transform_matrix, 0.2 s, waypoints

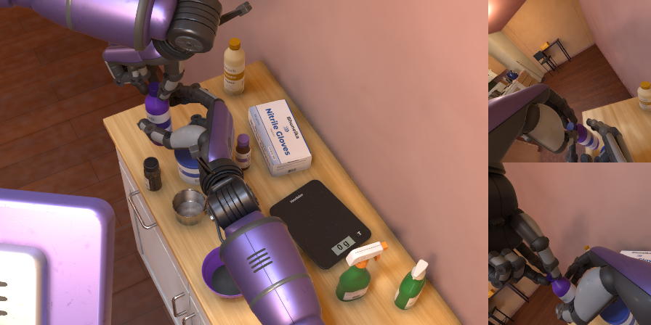R 669 552 204, -33 91 -26, 94 34 0, 73, tips 26 32 218, 41 131 220, 11 132 219, -17 70 116, -38 69 104. L 667 557 283, 0 1 -100, 21 -98 -1, 16, tips 26 -62 216, 41 -104 219, 10 -105 219, -18 -75 98, -38 -73 89. Camera 183 -345 1388, 37 46 -81, 79 -61 2
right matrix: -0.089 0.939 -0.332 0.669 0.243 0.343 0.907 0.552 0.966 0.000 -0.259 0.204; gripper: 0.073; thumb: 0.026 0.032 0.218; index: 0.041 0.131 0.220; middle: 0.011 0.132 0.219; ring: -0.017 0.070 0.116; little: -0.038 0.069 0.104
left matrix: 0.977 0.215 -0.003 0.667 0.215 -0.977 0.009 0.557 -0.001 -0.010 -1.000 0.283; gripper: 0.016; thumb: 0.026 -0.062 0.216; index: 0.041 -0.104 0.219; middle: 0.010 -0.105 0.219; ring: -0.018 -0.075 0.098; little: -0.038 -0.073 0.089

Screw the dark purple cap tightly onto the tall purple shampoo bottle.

right matrix: -0.088 0.940 -0.331 0.669 0.243 0.342 0.908 0.551 0.966 0.000 -0.258 0.205; index: 0.041 0.132 0.220; middle: 0.011 0.131 0.220; little: -0.037 0.069 0.105
left matrix: 0.977 0.214 -0.002 0.667 0.214 -0.977 0.005 0.557 -0.001 -0.005 -1.000 0.284; gripper: 0.001; thumb: 0.028 -0.092 0.206; index: 0.038 -0.089 0.214; middle: 0.009 -0.088 0.212; little: -0.037 -0.072 0.089
